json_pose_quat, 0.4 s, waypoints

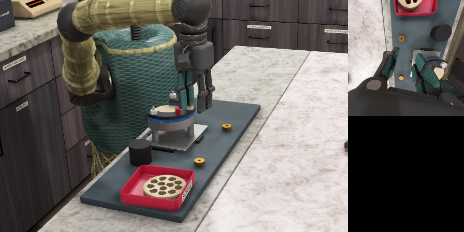R 887 -89 1191, -1 0 -100, -84 -54 1, 41. Camera 2058 -535 1700, -87 29 -40, 34 94 -5
{"arm": {"position": [0.887, -0.089, 1.191], "rotation": [0.002, 0.878, -0.478, -0.002], "gripper": 0.041}}

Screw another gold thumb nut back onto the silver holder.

{"arm": {"position": [0.918, -0.097, 1.158], "rotation": [0.003, 0.996, -0.087, -0.002]}}
